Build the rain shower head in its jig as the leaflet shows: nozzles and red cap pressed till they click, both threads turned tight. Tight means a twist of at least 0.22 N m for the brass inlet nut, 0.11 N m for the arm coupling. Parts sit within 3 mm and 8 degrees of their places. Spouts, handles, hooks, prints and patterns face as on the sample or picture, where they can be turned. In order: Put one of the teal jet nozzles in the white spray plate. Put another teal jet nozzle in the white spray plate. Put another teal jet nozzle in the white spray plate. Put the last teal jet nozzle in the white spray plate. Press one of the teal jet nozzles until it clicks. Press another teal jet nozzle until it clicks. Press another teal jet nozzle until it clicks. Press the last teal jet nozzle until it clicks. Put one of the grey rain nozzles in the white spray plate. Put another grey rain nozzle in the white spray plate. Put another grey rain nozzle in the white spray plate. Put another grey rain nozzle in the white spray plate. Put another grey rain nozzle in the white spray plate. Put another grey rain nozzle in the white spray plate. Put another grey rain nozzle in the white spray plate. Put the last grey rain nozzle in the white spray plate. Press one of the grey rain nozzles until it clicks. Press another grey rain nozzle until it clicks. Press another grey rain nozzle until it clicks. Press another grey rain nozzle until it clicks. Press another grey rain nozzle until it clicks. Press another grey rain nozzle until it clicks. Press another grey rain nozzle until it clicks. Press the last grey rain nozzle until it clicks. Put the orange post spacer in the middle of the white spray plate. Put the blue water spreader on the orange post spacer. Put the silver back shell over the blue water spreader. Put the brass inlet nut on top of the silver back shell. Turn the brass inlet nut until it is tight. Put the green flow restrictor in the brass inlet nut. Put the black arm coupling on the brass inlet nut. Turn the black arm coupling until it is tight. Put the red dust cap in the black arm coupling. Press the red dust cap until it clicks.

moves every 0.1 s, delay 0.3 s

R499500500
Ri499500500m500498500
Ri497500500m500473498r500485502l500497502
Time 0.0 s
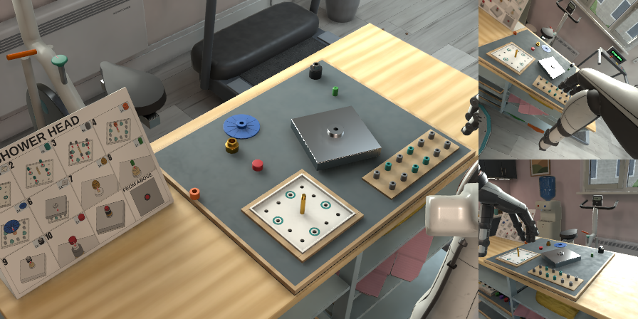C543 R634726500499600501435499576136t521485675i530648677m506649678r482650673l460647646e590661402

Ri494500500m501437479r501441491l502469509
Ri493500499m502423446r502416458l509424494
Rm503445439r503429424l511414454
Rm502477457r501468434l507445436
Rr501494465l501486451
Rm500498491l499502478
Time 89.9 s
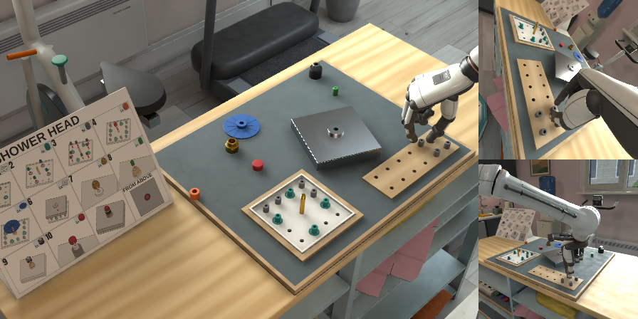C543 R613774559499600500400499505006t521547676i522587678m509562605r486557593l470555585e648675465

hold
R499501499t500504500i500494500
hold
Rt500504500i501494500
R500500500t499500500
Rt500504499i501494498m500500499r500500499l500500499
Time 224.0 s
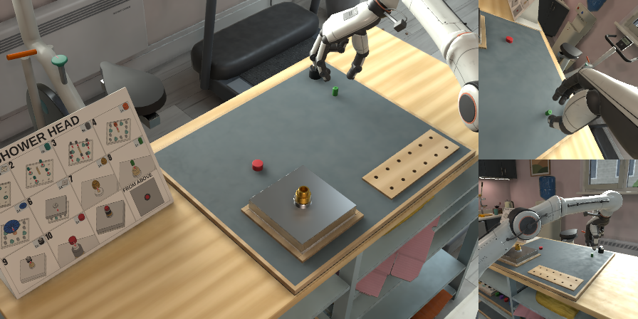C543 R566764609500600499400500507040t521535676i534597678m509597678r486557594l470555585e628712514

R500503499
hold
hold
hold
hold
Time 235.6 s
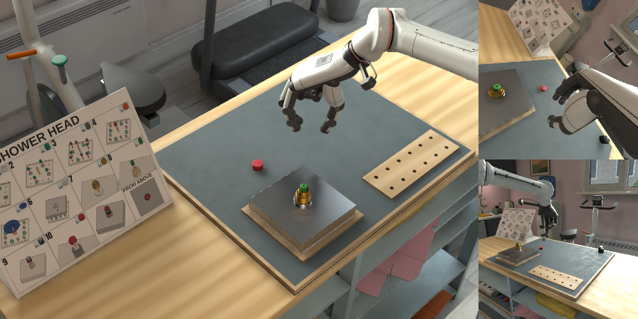C543 R543749545500600499404501528042t521535676i533598678m509598678r486557594l470555585e638674457

R508500553501509500500
R508499552502509500500
R508499552502508500500
R507500551502508501500
R508502552502509501500
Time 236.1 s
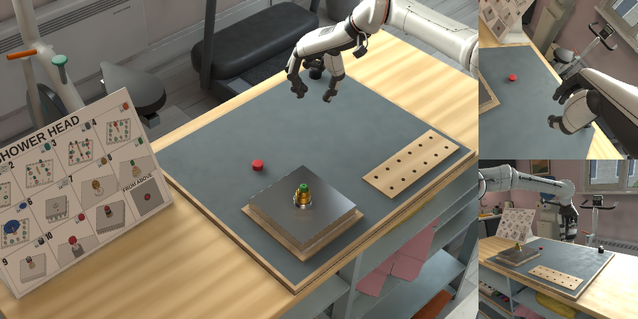C543 R547750574500600499410501543042t521535676i533598678m509598678r486557594l470555585e630680474

R508504551501508500500
R507506551501508500500
R506508548502508500500
R506508544502507500500
R505507537502506500500
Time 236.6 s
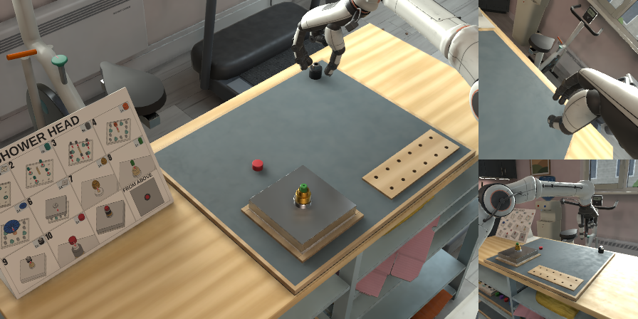C543 R551751603500600499417501556042t521535676i533598678m509598678r486557594l470555585e625692493

R504508528501505501500
R502506520501503501500
R502506519501503500500
R502508516501503500500e492552524
R502510509501502500500e494549519
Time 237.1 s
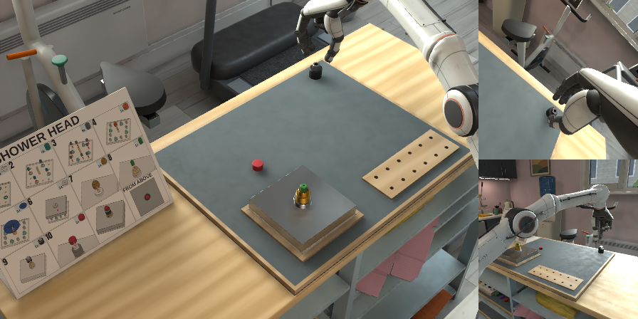C543 R553756623500600499424501565042t521535676i533598678m509598678r486557594l470555585e620713512

R501505502
hold
hold
hold
hold
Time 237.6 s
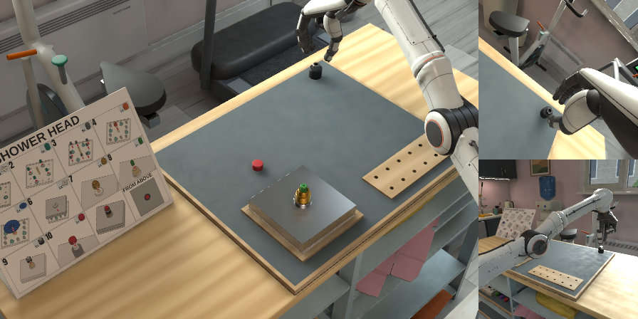C543 R554760629500600500426500567042t521535676i533598678m509598678r486557594l470555585e617735522

R501499498
R501500498
R500507500500501500500
R499515502499501500500
R499517502
R500510500
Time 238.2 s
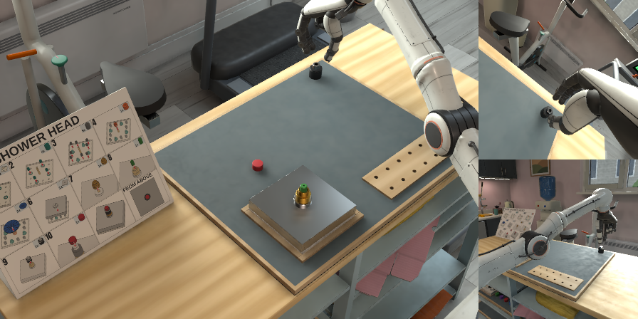C543 R554760629500600500426500567042t521535676i533598678m509598678r486557594l470555585e617737522

hold
hold
hold
hold
R501499499
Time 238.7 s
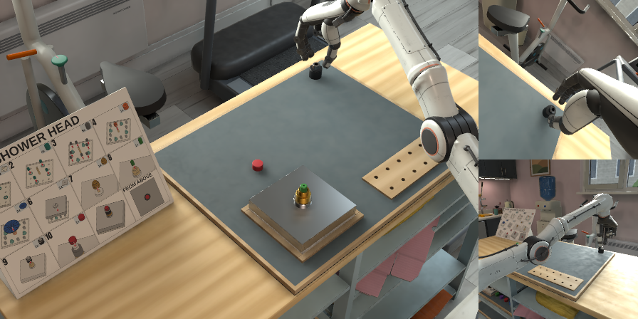C543 R553766630500600499426500568042t521535676i533598678m509598678r486557594l470555585e617742523

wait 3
R500499500
hold
R500498500e502476494
Re503470492
R501498499e503474492
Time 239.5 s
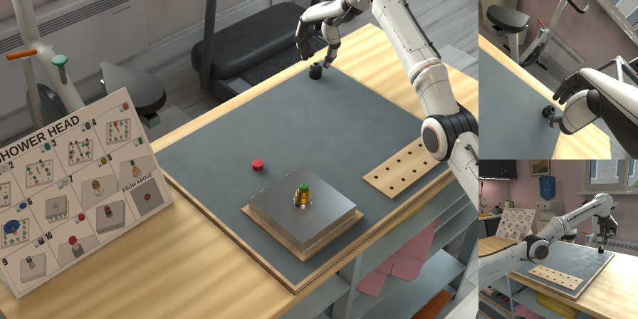C543 R553766630500600499426501568042t521535676i533598678m509598678r486557594l470555585e617741523

R501500499501500500500
R501500498
R501500497
R501499497
R501499498
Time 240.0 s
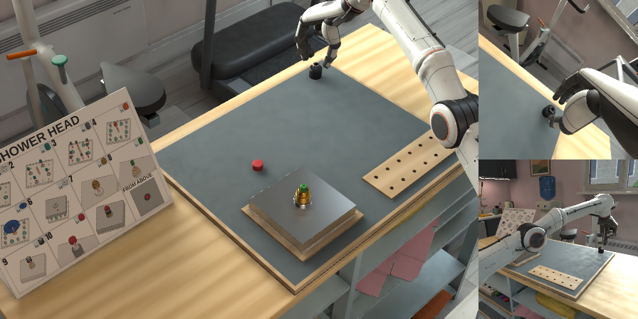C543 R553766630500600499426501568042t521535676i533598678m509598678r486557594l470555585e618728519

hold
hold
hold
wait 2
R500499497
hold
